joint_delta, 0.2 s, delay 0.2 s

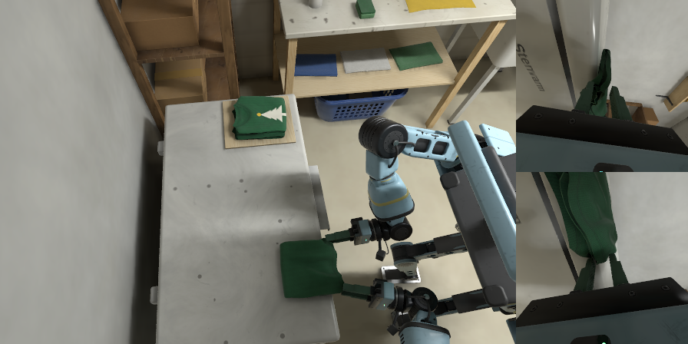R joints 153 4 -141 135 -161 98 57, 517 -84 866, 98 5 -20, 20 4 98, 27. L joints 114 35 -114 138 -25 -92 5, 497 71 864, 96 -27 -5, 2 -14 99, 30. Torso joints 286. Base. Camera 744 237 1940, -2 -48 -88, -100 9 -3

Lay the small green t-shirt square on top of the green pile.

R498499500501499503501492 L499500499499498500500490 B500500500
